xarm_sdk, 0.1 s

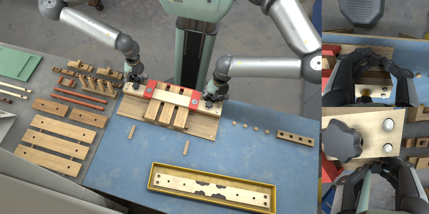R 302 -210 31, -1 1 -100, 0 -100 -1, 28, tips 0 -22 144, 23 18 146, 0 24 147, -23 16 146. L 305 179 31, 1 0 -100, 1 100 0, 29, tips 0 21 144, 23 -17 145, 0 -25 147, -23 -18 146. Base. Camera 898 126 1064, -42 -15 -90, -29 96 -3
right.set_servo_cartesian([301.5, -210.0, 31.3, -179.7, 0.4, -0.2])
right.set_gripper_position(191)
right.move_thumb(0.0, -22.0, 144.0)
right.move_index(23.0, 18.3, 145.8)
right.move_middle(0.0, 24.1, 147.4)
right.move_ring(-23.0, 16.5, 145.7)
left.set_servo_cartesian([304.7, 179.2, 30.8, 179.8, 0.5, 179.4])
left.set_gripper_position(192)
left.move_thumb(0.0, 21.5, 144.0)
left.move_index(23.0, -17.4, 145.5)
left.move_middle(0.0, -24.7, 147.4)
left.move_ring(-23.0, -18.1, 145.7)
base.move(0.0, 0.0, 0.0)

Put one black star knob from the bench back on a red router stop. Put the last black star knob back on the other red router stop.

right.set_servo_cartesian([300.9, -209.2, 55.6, -179.7, 0.5, 0.8])
right.set_gripper_position(90)
right.move_thumb(0.0, -16.3, 143.0)
right.move_index(23.0, 17.1, 145.6)
right.move_middle(0.0, 13.9, 145.2)
right.move_ring(-23.0, 15.8, 145.7)
left.set_servo_cartesian([305.3, 178.2, 55.2, 179.8, 0.4, 180.4])
left.set_gripper_position(91)
left.move_thumb(0.0, 15.6, 142.2)
left.move_index(23.0, -16.9, 145.5)
left.move_middle(0.0, -15.4, 145.4)
left.move_ring(-23.0, -17.6, 145.7)
base.move(0.1, 0.1, 0.0)
